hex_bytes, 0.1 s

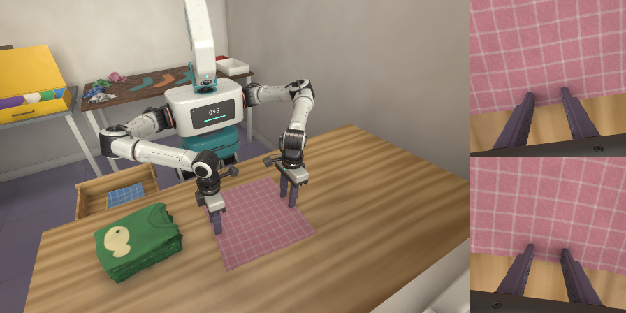R -102 636 491, 0 100 0, 38 0 -93, 44. L 158 636 594, 0 100 0, -38 0 93, 44. Base. Camera 1450, -3 59 81, 100 6 0

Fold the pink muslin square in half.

802800808800800800A8D80380280D800800800A82800800800
